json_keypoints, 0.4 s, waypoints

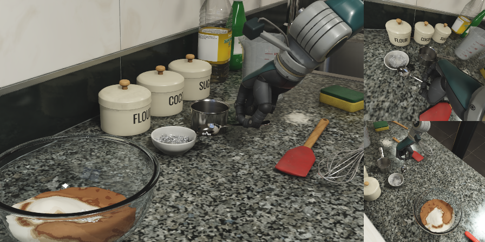R 455 -484 51, 30 12 -95, 7 -99 -10, 0, tips 18 37 107, 19 53 108, 7 45 63, -10 43 56, -22 42 51. Camera 747 263 391, -21 -90 -38, -98 22 2
{"arm": {"points": [418.7, -497.9, 164.7, 454.5, -473.8, 52.3, 455.8, -493.6, 50.3], "thumb": [17.7, 36.7, 106.9], "index": [19.0, 52.6, 107.6], "middle": [6.6, 45.4, 62.6], "ring": [-10.0, 43.5, 56.1], "little": [-21.8, 42.2, 51.3]}}

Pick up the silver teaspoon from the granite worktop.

{"arm": {"points": [408.9, -512.6, 141.7, 436.2, -474.0, 30.9, 441.2, -493.0, 27.3], "thumb": [19.4, 43.6, 102.2], "index": [19.2, 49.8, 106.8], "middle": [6.6, 45.5, 62.6], "ring": [-10.1, 43.6, 55.8], "little": [-21.0, 41.4, 52.1]}}
